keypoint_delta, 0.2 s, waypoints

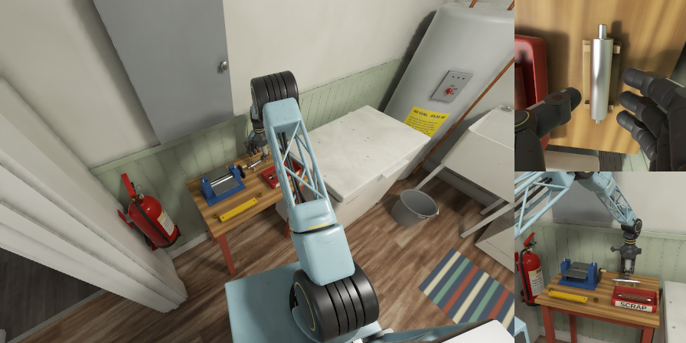R 8 833 879, 0 100 -1, -64 1 76, 46, tips 0 -36 176, 30 34 178, 0 34 178, -30 34 178. Camera 916, 0 75 67, 100 0 0

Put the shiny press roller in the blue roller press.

R500509500503501497497500504t500499500i500499500m500499500r500500500
